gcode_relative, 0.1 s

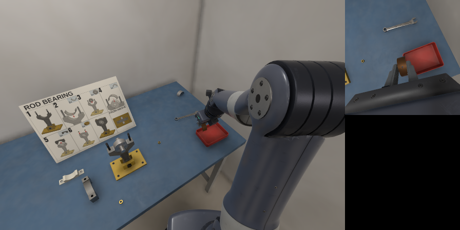R 522 31 140, 34 15 -93, 44 -90 2, 24. Base. Head 2 45. Camera 22 157 693, 70 3 -71, 4 -100 0

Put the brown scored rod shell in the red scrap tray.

G91 G1 X6.9 Y-15.8 Z-12.3 A0.7 B-0.6 C-2.8 S18.9
